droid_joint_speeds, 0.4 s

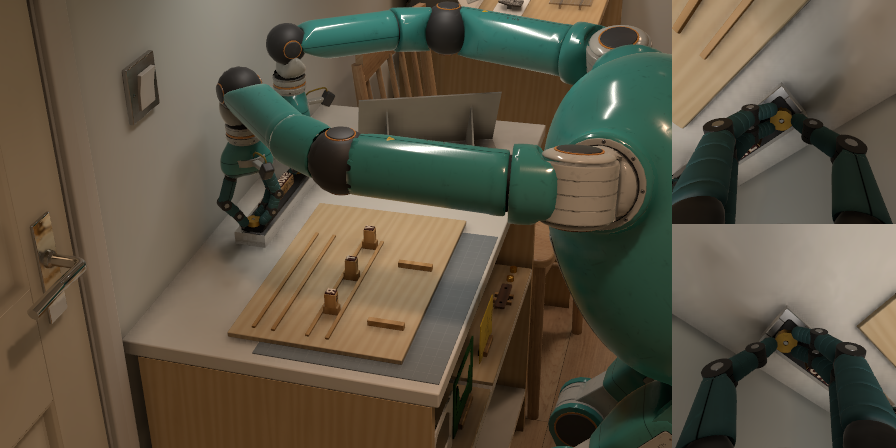R joints 114 44 -73 59 90 -93 -94, 653 -143 46, 0 -1 -100, -70 71 -1, 15, tips 0 -16 144, 12 17 146, -12 15 146. L joints 117 34 -73 52 -90 92 92, 650 67 44, -1 -1 -100, 66 75 -1, 15, tips 0 16 144, 12 -15 146, -12 -17 146. Torso joints 360. Base. Camera -64 1550 943, 31 -82 -49, -94 -33 -4

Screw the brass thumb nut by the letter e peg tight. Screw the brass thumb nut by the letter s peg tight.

[-0.02, 0.02, 0.00, 0.03, 0.00, 0.02, 2.22, 1.00, 0.000, -0.014, 0.008, 0.000, 0.013, 0.006, 0.000, 0.013, 0.005, 0.00, -0.04, 0.00, -0.06, -0.01, -0.01, -2.21, 1.00, 0.000, 0.000, 0.000, 0.000, 0.000, 0.000, 0.000, 0.000, 0.000, 0.005, 0.000, 0.000, 0.000]
